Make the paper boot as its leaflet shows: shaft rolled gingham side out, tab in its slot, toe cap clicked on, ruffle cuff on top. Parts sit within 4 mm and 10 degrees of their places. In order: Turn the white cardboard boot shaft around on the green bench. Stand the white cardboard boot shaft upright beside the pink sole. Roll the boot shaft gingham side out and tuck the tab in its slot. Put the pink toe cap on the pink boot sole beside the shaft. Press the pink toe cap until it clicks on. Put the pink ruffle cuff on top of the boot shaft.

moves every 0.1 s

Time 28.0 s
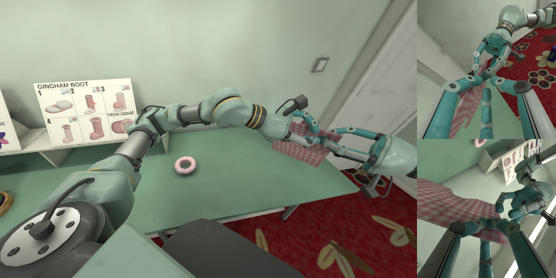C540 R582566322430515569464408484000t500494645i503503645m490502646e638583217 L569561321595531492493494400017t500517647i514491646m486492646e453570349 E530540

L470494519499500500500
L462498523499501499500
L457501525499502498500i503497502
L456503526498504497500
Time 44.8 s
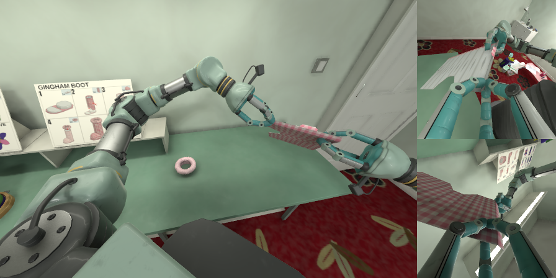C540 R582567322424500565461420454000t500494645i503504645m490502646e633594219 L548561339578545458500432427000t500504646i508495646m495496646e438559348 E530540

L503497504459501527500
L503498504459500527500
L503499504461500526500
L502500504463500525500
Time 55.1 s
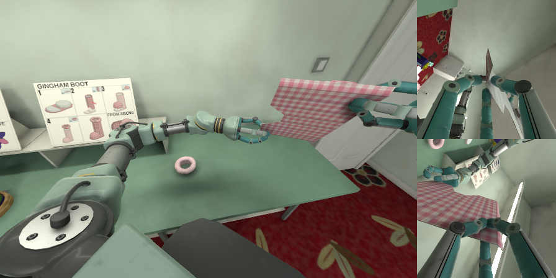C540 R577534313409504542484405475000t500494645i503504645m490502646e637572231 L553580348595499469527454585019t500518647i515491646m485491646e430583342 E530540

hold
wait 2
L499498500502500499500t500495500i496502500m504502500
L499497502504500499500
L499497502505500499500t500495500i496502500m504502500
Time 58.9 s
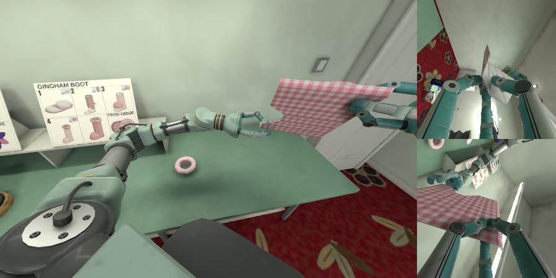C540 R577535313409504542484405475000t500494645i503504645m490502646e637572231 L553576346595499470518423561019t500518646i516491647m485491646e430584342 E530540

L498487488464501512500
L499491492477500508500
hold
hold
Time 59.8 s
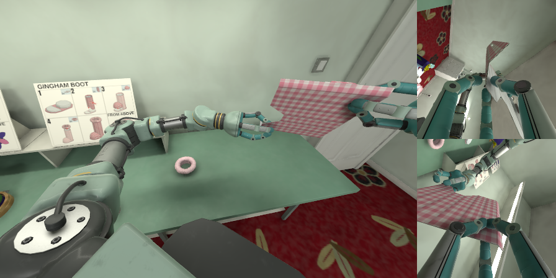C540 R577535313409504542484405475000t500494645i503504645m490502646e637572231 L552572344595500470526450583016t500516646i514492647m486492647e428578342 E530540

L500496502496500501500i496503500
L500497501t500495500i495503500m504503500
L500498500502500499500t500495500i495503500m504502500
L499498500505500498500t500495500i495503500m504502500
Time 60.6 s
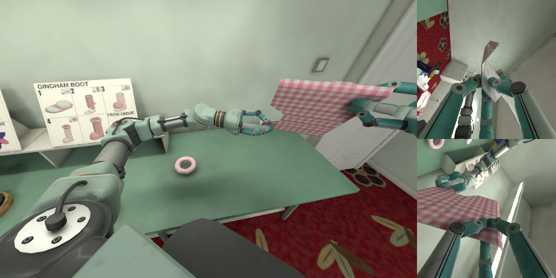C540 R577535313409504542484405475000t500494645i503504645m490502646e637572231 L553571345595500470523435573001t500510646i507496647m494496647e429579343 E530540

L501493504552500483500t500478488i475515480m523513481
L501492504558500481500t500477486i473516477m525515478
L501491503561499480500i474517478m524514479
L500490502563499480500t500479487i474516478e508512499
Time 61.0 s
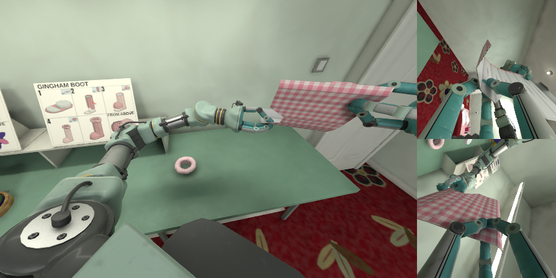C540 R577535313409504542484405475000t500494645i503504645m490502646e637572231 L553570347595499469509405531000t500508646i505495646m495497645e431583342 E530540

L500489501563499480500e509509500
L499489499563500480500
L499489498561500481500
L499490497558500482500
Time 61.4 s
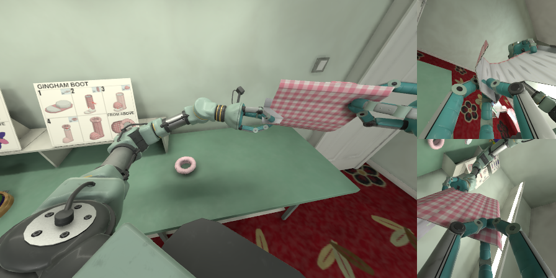C540 R577535313409504542484405475000t500494645i503504645m490502646e637572231 L553566347595500470487409460000t500508646i505495646m495497645e433586342 E530540

L499492496548500485500
L499494496537500488500
L499495497523500492500
L499497498511500496500t500484491i481513485m519511486
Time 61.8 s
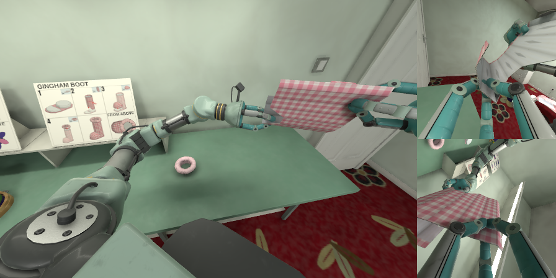C540 R577535313409504542484405475000t500494645i503504645m490502646e637572231 L553565346595500470478432431000t500508646i505495646m495497645e434588341 E530540

L499499499498500500500t500494497i493505496m507504496
L499501500487500504500t500501500i501500500m499500500
L500503501473500509500t500502500i502499500m498499500
L500505501460500513500t500503499i503499499m498499499
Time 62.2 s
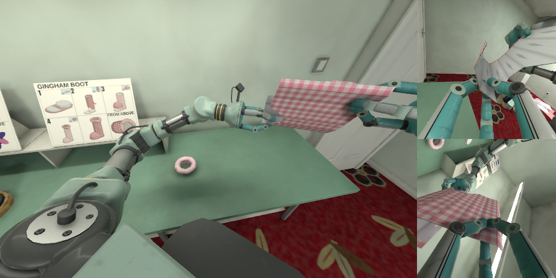C540 R577535313409504542484405475000t500494645i503504645m490502646e637572231 L553566347595500470480423440003t500510646i506493646m492496646e434588341 E530540

L500507501449500516500t500504499i504499499m497498499
L500508500442500518500t500508500i509498500m494496500
L500508498439500519500i510498501m494496501e496488503
L500506495438500520500t500504501m495497501
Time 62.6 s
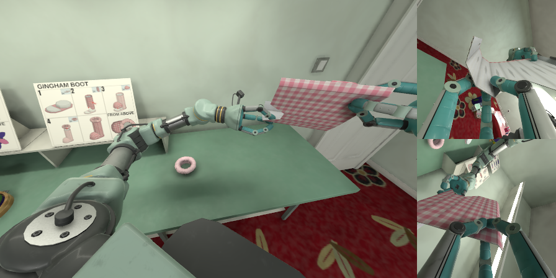C540 R577535313409504542484405475000t500494645i503504645m490502646e637572231 L553568347595499470497400493017t500518646i515491646m487492646e433586342 E530540

L501503490437500520500i503500501
L503498484438500520500t500499500i499500500
L506492479439501519500
L507487478443501518500
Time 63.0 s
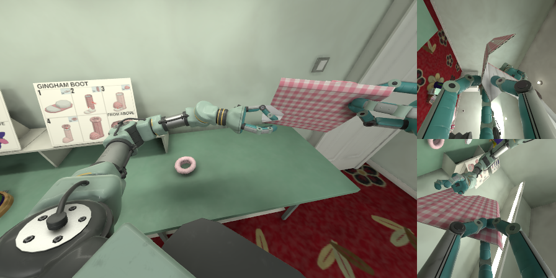C540 R577534313409504542484405475000t500494645i503504645m490502646e637572231 L554568343595499470517418554019t500517646i515491647m485491646e431580343 E530540

L507486481452500515500
L506487485464500512500i500501500
L503491491477500508500
hold
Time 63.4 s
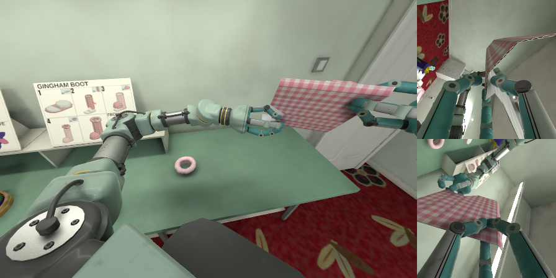C540 R577534313409504542484405475000t500494645i503504645m490502646e637572231 L556564339595500470525446581019t500517646i515491647m485491646e431573344 E530540

hold
hold
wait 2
L500498499500500500500t500496500i496502500m504502500
L501497500499500500500
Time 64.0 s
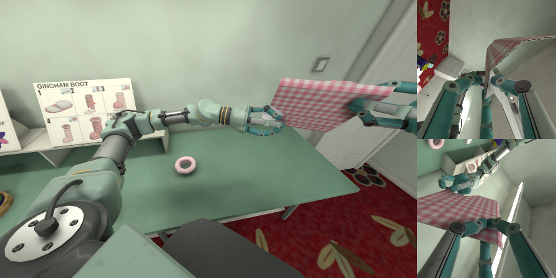C540 R577534313409504542484405475000t500494645i503504645m490502646e637572231 L556564339595500470526449582018t500517646i515492647m486492646e431572345 E530540

L501497500500500500500t500496500i496502500m504502500
L501497500501500500500t500496500i495502500m504503500
L500497500503500499500t500496500i496502500m504503500
L499498500506500498500t500496500i496503500m504503500
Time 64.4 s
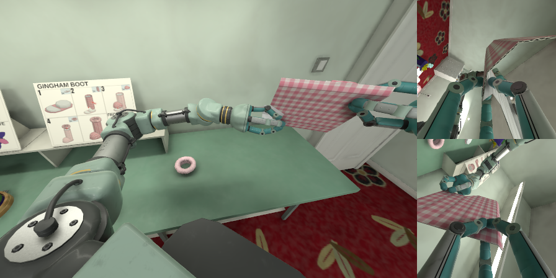C540 R577534313409504542484405475000t500494645i503504645m490502646e637572231 L557564339595500470526449582007t500511646i510494647m490494647e431572345 E530540

L499498500510500497500t500496500i495503500m505503500
L500497501517500495500t500501500i495503500m505503500
L501496502528499491500t500496498i494504497m506503497
L501494503540499487500t500487493i485510489m515509489
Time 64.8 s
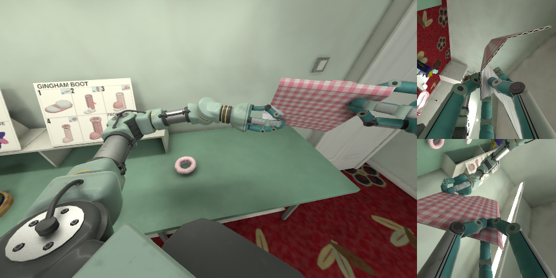C540 R577534313409504542484405475000t500494645i503504645m490502646e637572231 L557563340595500470523436573002t500511647i507496648m493496648e432573345 E530540

L501493503550500484500t500479487i476514479m524514479
L501492504556500482500t500478486i475515477m525514478e509512500
L501491503559500481500t500478486i475515478m525514478e510512500
L500490502561500481500m525514479
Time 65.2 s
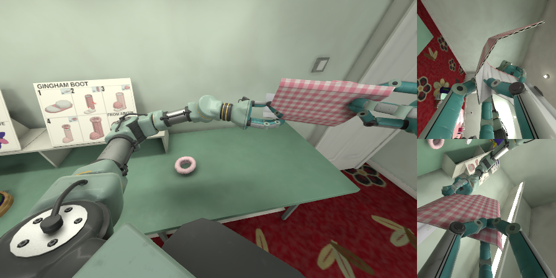C540 R577534313409504542484405475000t500494645i503504645m490502646e637572231 L557562341595500470509405529000t500509646i505496646m495498645e434576344 E530540

L500489500561500481500t500479487
L499489499561500481500
L499489497560500481500
L499490496556499482500
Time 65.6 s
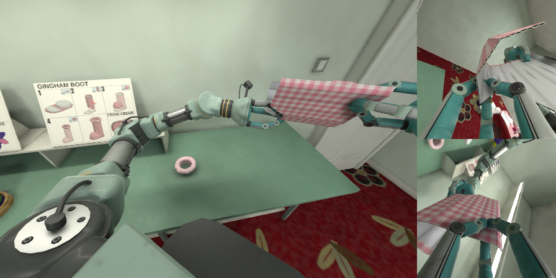C540 R577535313409504542484405475000t500494645i503504645m490502646e637572231 L557559341595500470490406467000t500508646i505496646m495497646e435580344 E530540

L499492496547500485500
L499493497535500488500
L499495498522500493500
L499497498510500496500t500484491i481512485m520511485
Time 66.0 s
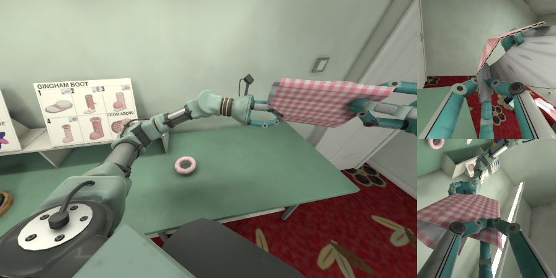C540 R577535313409504542484405475000t500494645i503504645m490502646e637572231 L557557341595500470478431431000t500508646i505496646m495497646e437582344 E530540

L499499499498500500500t500494497i493504496m507504496
L500501499487500504500t500501500i501500500m499500500
L500504501473500509500t500502500i502499500m498499500
L500505501460500513500t500503500i503499500m497499500
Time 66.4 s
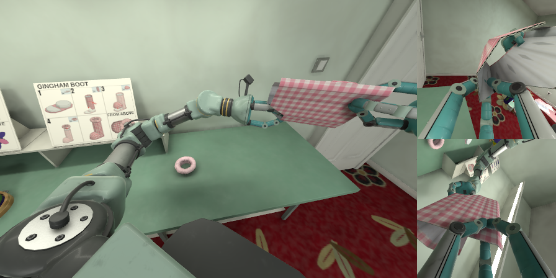C540 R577535313409504542484405475000t500494645i503504645m490502646e637572231 L557558341595500470480425437002t500510646i507494646m493496646e437582344 E530540

L500507501450500516500t500504499i503499499m497499499
L500508500443500518500t500508500i508497500m493496500e497489502
L499508498440500519500t500506500i509497500
L499506495439500519500t500503501
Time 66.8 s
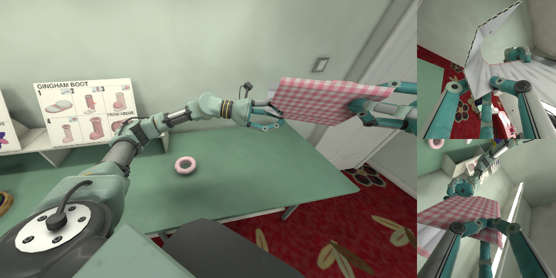C540 R577535313409504542484405475000t500494645i503504645m490502646e637572231 L557560341595500470495401486015t500517646i513492646m488493646e435579344 E530540

L499502490438500519500i503499501
L500498485438500519500
L500492481440500519500
L501487480443500518500
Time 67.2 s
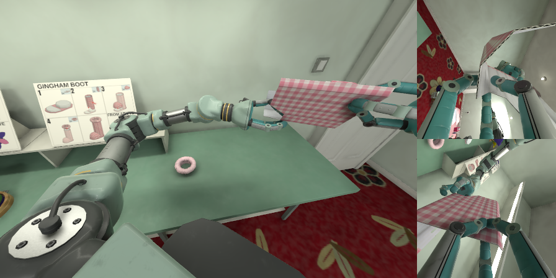C540 R577535313409504542484405475000t500494645i503504645m490502646e637572231 L558561338595499470514413548019t500517647i516491647m485492646e433574345 E530540

L501486483453500515500
L501487487464500511500i499500500
L500491492478500507500
hold
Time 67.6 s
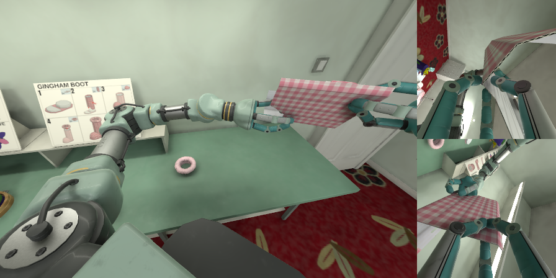C540 R577535313409504542484405475000t500494645i503504645m490502646e637572231 L558557334595499470524444579019t500517647i515491647m485492646e432567346 E530540

hold
hold
hold
hold
L499499498496501501500t500495500i495503500m504502500
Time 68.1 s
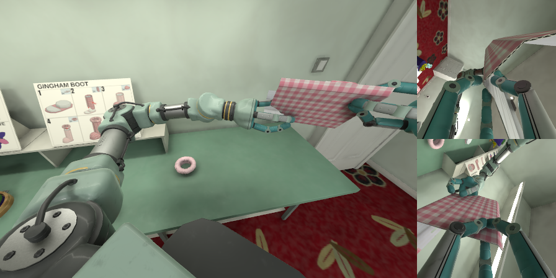C540 R577535313409504542484405475000t500494645i503504645m490502646e637572231 L558557334595500470525448581019t500517647i515491647m485492646e432566346 E530540

L499498498493501503500
Lt500495500i495503500
L499498499497500501500t500495500i495503499m504502500
L499499499502500500500t500495500i495503500m504502500
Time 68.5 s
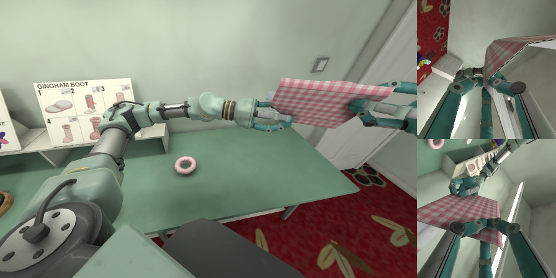C540 R577535313409504542484405475000t500494645i503504645m490502646e637572231 L558557333595500470527453584008t500512647i510494647m489494646e432565346 E530540

L500499500505500498500t500495500i495503500m504502500
L500498500510500497500t500500499i500501500m504503500
L500497501516500495500t500500499m505503500
L501496502528500491500t500494497i493505496m505503497
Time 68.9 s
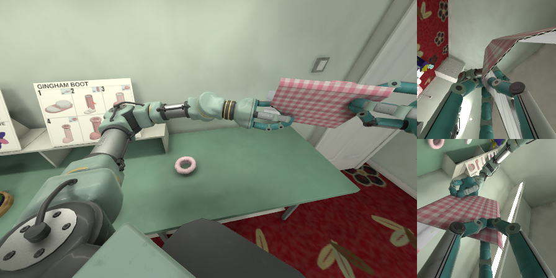C540 R577535313409504542484405475000t500494645i503504645m490502646e637572231 L558556334595500470526446580003t500511647i508495647m493495647e432566346 E530540

L501495504539500487500t500484493i482511489m514508490
L501493504549500484500t500477487i474516480m523514480
L501492504555500483500t500477485i473517477m525515478e509511501
L501491503558500482500e509510501
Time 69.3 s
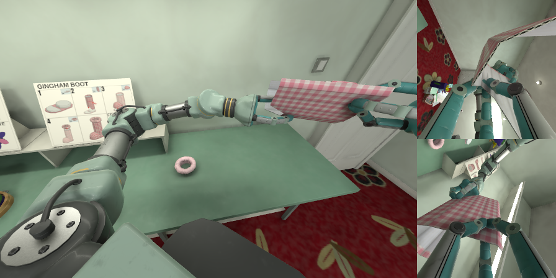C540 R577535313409504542484405475000t500494645i503504645m490502646e637572231 L559555335595500470514410542000t500507646i504495646m494497646e434569346 E530540

L501490502559500481500t500478486i475518478m524514479
L500490500560500481500i475518478
L500490499560500481500
L499490498558500481500
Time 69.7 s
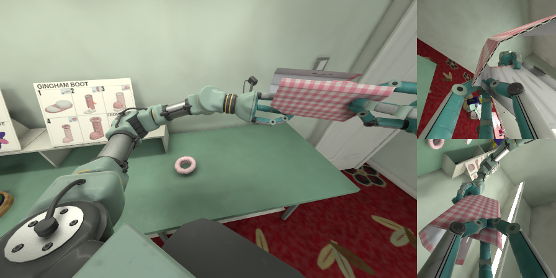C540 R577534313409504542484405475000t500494645i503504645m490502646e637572231 L559552336595500470494402481000t500507646i504495646m494497646e435572346 E530540

L499490497555500482500
L499492497545500485500
L499493497534500489500
L499495498521500493500
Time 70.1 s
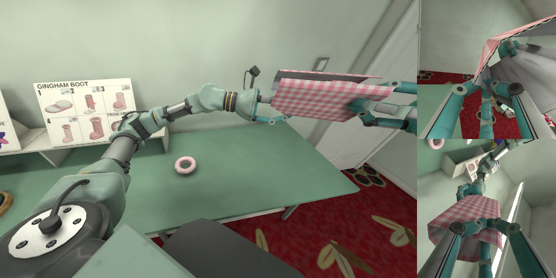C540 R577535313409504542484405475000t500494645i503504645m490502646e637572231 L559550336595500470481423439000t500507646i504495646m494496646e437575346 E530540

L499497498510500497500t500484490i480514484m519511485
L499499499499500501500t500494497i493505496m507504496
L499501499488500504500t500501500i501500500m499500500
L500503500474500508500t500502500i502499500m498499500
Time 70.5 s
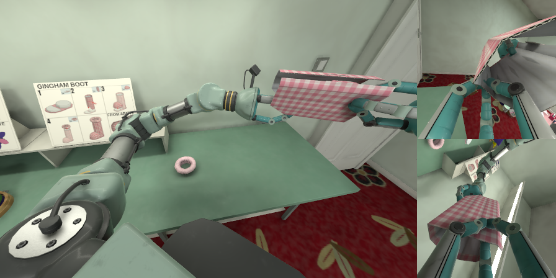C540 R577535313409504542484405475000t500494645i503504645m490502646e637572231 L559550336595500470481422440002t500509647i505494647m493495646e437575346 E530540

L500506500461500512500t500503500i503499500m498499500
L500507500451500515500t500504499i504499499m497499499e497494500
L499507500445500517500t500508500i509497500m494497500e497489501
L498507498443500518500i510498500
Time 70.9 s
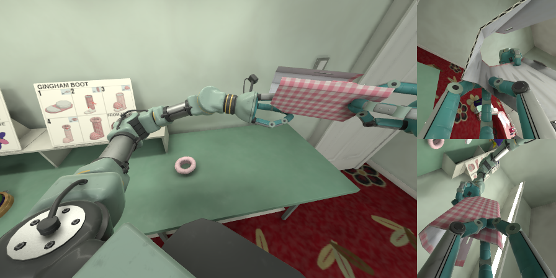C540 R577535313409504542484405475000t500494645i503504645m490502646e637572231 L559553336595500470495401484012t500515646i511491646m489494646e436574346 E530540

L497506495442500519500t500504501m495497501
L494502491441500519500t500501500i503500500
L491497487441500519500
L488491485442500519500i499501500
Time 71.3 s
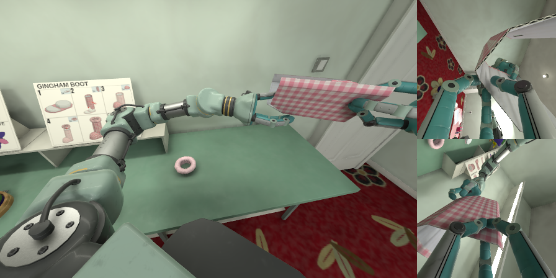C540 R577534313409504542484405475000t500494645i503504645m490502646e637572231 L558554334595500470512408537020t500517647i516491646m485492646e433568346 E530540

L487486484445500518500
L488485487455500515500
L491487491466500511500
L494491494479500507500
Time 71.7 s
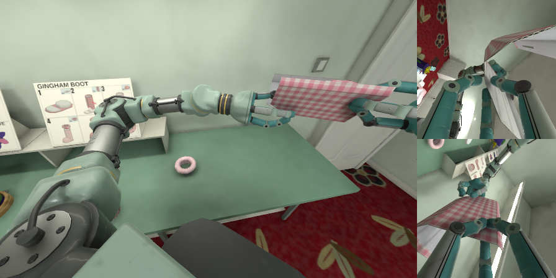C540 R577534313409504542484405475000t500494645i503504645m490502646e637572231 L554550330595500470525444579019t500517646i515491646m485491646e429560345 E530540

hold
hold
hold
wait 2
L500498500498500500500t500496500i496502500m504502500
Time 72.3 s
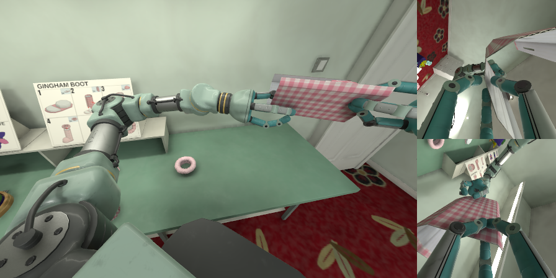C540 R577534313409504542484405475000t500494645i503504645m490502646e637572231 L554549330595501470526449582019t500517646i515491646m485491646e428558345 E530540

L500498501496500501500
L501498501t500496500i496502500m504502500
L500498500499500500500t500495500i496502500m504503500
L500498500502500499500i496502500m504503500
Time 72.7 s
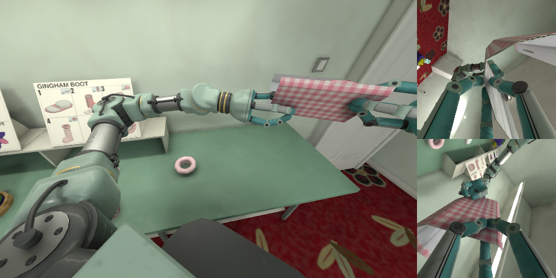C540 R577534313409504542484405475000t500494645i503504645m490502646e637572231 L554549331595500470527452584010t500513646i511493647m489494647e428558345 E530540

L500498500506500498500t500496500i496502500m504503500
L500498500511500497500t500495500i496503500m505503500
L500497501517500494500t500500499i496503500m505503500
L501496502529500490500t500496498i495503497m506504497
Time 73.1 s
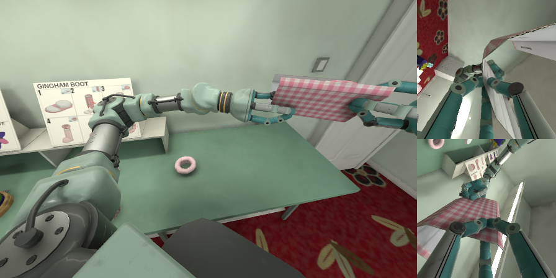C540 R577534313409504542484405475000t500494645i503504645m490502646e637572231 L554549331595500469526446580003t500510647i508495647m492495648e428559345 E530540

L501494503542500486500t500487493i485509489m515509489
L501493504552500483500t500479488i477514481m523514480
L501491504559500481500t500478486i475515479m525515478
L501491503562500481500t500478486m525515478
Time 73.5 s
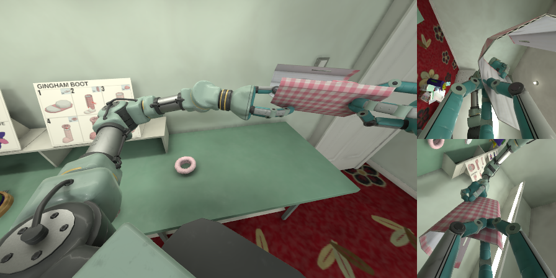C540 R577534313409504542484405475000t500494645i503504645m490502646e637572231 L554547332595500469514411544000t500508646i505495645m495497646e430563345 E530540

L501490502563500480500
L500489500564500480500t500479487i476516480e510510502
L500489498564500479500
L499489497562500480500
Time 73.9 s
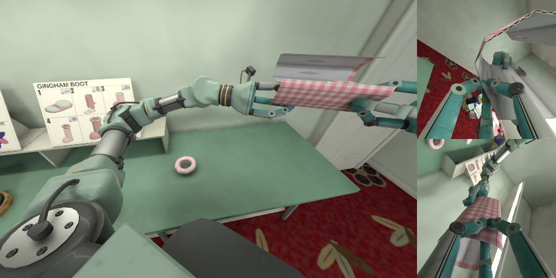C540 R577534313409504542484405475000t500494645i503503645m490502646e637572231 L555544333595500469494402480000t500508646i505495645m495497646e432566346 E530540

L499490496559500481500
L499491496549500484500
L499493496537500488500
L499496496523500492500
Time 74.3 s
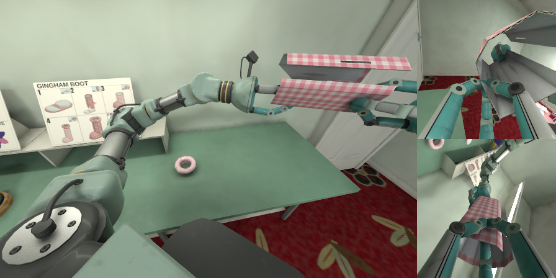C540 R577534313409504542484405475000t500494645i503503645m490502646e637572231 L555542333595500470480426436000t500508646i505495645m495497646e434569346 E530540

L499497497511500496500t500484491i482513486m520511485
L499499498498500500500t500494497i493505496m507504496
L500501500487500504500t500501500i501500500m499500500
L500503501472500509500t500502500i502499500m498499500
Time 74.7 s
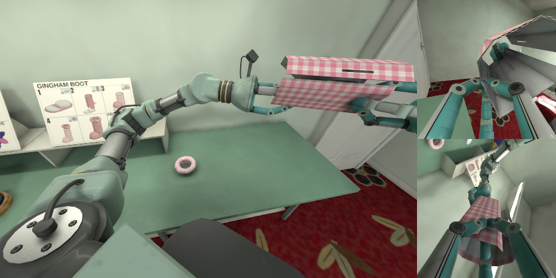C540 R577534313409504542484405475000t500494645i503504645m490502646e637572231 L554541332595500470477434429000t500509646i505494646m494496646e434570346 E530540

L501506502459500513500t500503500i503499500m498499500
L500507501448500517500t500504499i504499499m497499499e498491500
L500508500442500519500t500508500i508498500m493496500e496489500
L498508498438500520500i509498501e493489499
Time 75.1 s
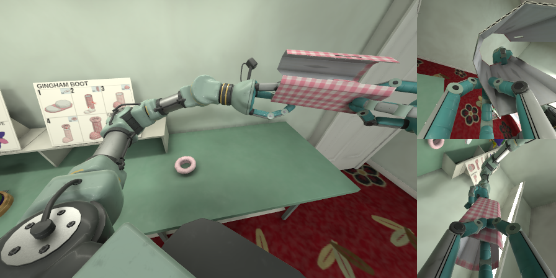C540 R577534313409504542484405475000t500494645i503504645m490502646e637572231 L555544333595500469490406467009t500514646i509492645m490495646e433568346 E530540

L497507496437500520500t500504500i509498501e493489499
L492503493437500520500i504500501e487484497
Re499501502 L488499489437500520500t500499500i501500500m499499500e485480496
L483492487438500520500i499501500
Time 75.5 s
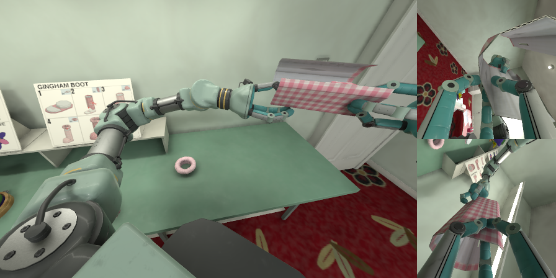C540 R577535313409504542484405475000t500494645i503504645m490502646e637573231 L553547332595500469510406531020t500518646i517491646m485492647e429564345 E530540

L480488486442500519500
L482486489452500516500
L486486491464500512500
L491491494477500507500
